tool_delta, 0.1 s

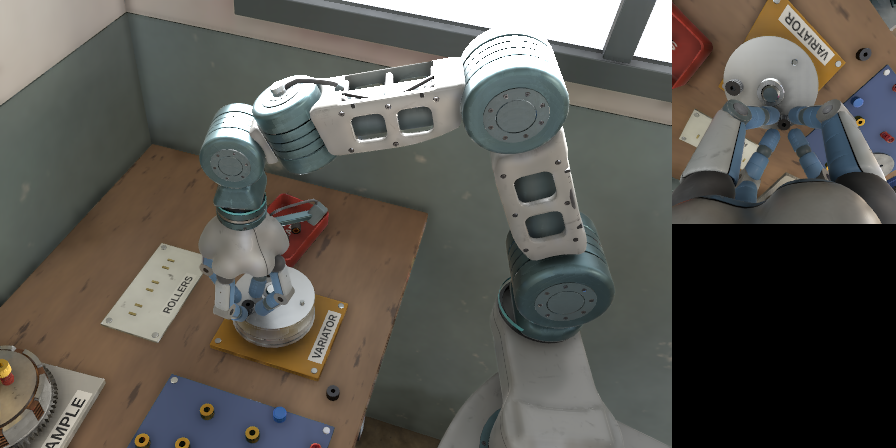R -86 669 546, 0 100 0, -41 0 -91, 23, tips 0 -21 157, 21 0 157, 0 21 157, -21 0 157. Camera 764, 4 69 72, 100 -5 0

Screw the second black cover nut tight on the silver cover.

R500500502500500445499t500500500i500500500m500500500r500500500
